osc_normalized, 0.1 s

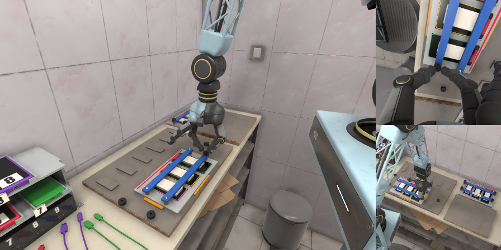R 462 -152 78, -1 0 -100, 100 1 -1, 11, tips 0 -18 176, 30 124 157, 0 16 178, -30 122 159. Camera 309 418 447, 33 -84 -43, -93 -37 1

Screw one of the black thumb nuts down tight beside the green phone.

[-0.002, 0.003, -0.001, 0.007, 0.003, 0.318, 0.86, 0.000, 0.000, 0.000, 0.000, 0.000, 0.000, 0.000, 0.000, 0.000, 0.000, 0.000, 0.000]
